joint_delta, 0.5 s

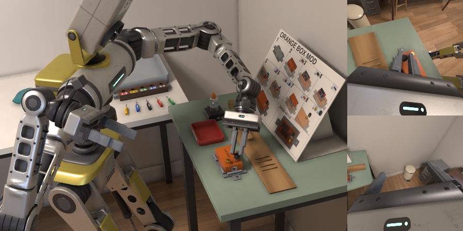R joints 3 67 70 140 -92 99 3, 309 -381 1251, 93 3 -37, 18 -90 39, 110. L joints 79 48 -97 98 -56 44 -64, 444 72 910, -2 -74 -67, -100 3 0, 16. Torso joints 417. Base. Camera 772 -1229 1910, -32 78 -54, 94 32 -9

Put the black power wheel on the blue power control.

R500500499500500499500500 L485489498489495489492484 B500500500
